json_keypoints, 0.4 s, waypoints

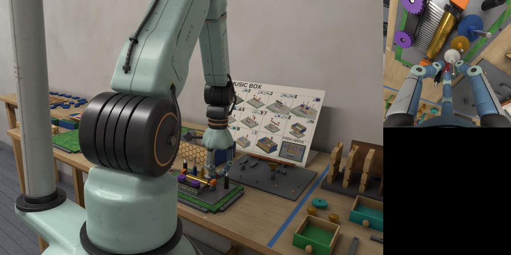R 415 119 54, -3 -2 -100, 100 5 -3, 8, tips 0 -13 148, 10 6 147, -9 6 147. Base. Camera -289 -337 466, 75 59 -30, 62 -78 1
{"arm": {"points": [418.6, 121.2, 173.7, 400.7, 117.9, 54.2, 428.4, 119.2, 53.3], "thumb": [0.0, -13.2, 147.6], "index": [10.0, 6.1, 146.6], "middle": [-9.2, 5.6, 147.0]}, "base": [0.0, 0.0, 0.000]}

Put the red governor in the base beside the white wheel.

{"arm": {"points": [418.2, 121.1, 173.1, 400.4, 117.9, 53.7, 428.0, 119.2, 52.7], "thumb": [0.0, -14.8, 147.6], "index": [10.5, 6.7, 146.7], "middle": [-9.8, 6.1, 147.1]}, "base": [0.0, 0.1, 0.000]}
